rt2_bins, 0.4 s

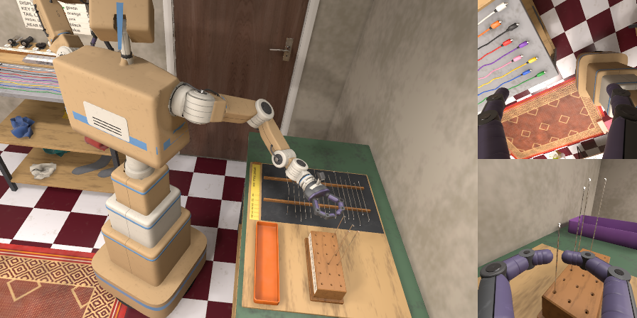R 46 -821 175, -56 -83 -2, -83 56 1, 9, tips 0 -13 130, 0 13 131. L 349 467 245, 0 0 -100, -1 -100 0, 126, tips 0 75 146, 0 -74 147. Base. Camera -744 -770 1030, 68 28 -68, 46 -88 9

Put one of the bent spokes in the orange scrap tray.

0 162 167 109 176 75 129 237 128 128 128 128 128 128 128 129 128 128 128 128 0 128 128 128 128 128 128 128 128 128
